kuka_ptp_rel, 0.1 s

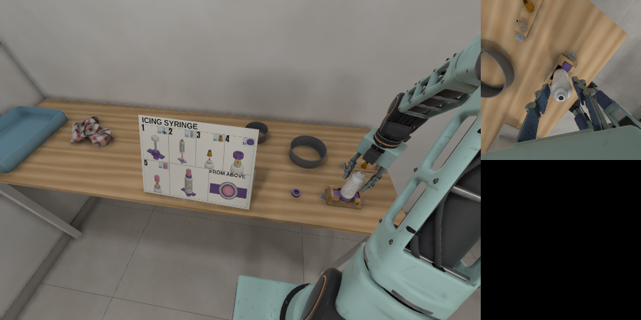R joints 28 28 6 109 -4 44 -157, 451 -184 133, -1 0 -100, -68 -73 0, 55. Torso joints 417. Base. Camera -3 147 700, 65 9 -76, 14 -99 0

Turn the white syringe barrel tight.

PTP_REL {A1 0.10, A2 0.06, A3 0.18, A4 -0.08, A5 -0.23, A6 0.08, A7 -1.00}
GRIP(34.4)
